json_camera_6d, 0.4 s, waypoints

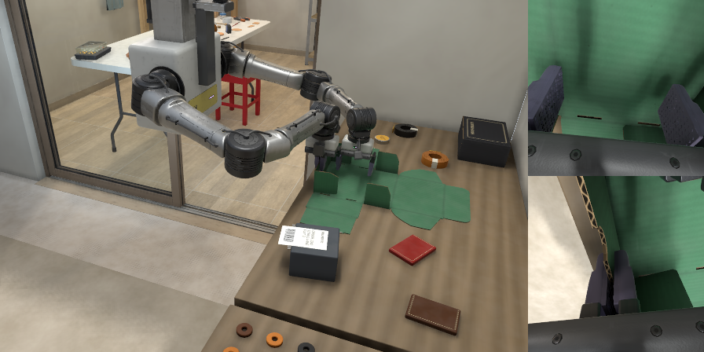R 179 -33 1445, -1 87 49, 94 18 -30, 3. L 300 -28 1506, -3 87 49, -93 -20 30, 94. Base. Camera 739, 3 -87 -49
{"right": {"position": [0.179, -0.033, 1.445], "rotation": [0.353, -0.455, 0.817, 0.935, 0.183, -0.302], "gripper": 0.003}, "left": {"position": [0.300, -0.028, 1.506], "rotation": [-0.355, 0.452, -0.818, -0.935, -0.196, 0.297], "gripper": 0.094}, "base": [0.000, 0.000, 0.000]}

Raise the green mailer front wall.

{"right": {"position": [0.177, -0.029, 1.447], "rotation": [0.361, -0.450, 0.817, 0.932, 0.203, -0.301], "gripper": 0.000}, "left": {"position": [0.301, -0.061, 1.487], "rotation": [-0.356, 0.451, -0.819, -0.934, -0.195, 0.299], "gripper": 0.094}, "base": [0.000, 0.000, 0.000]}
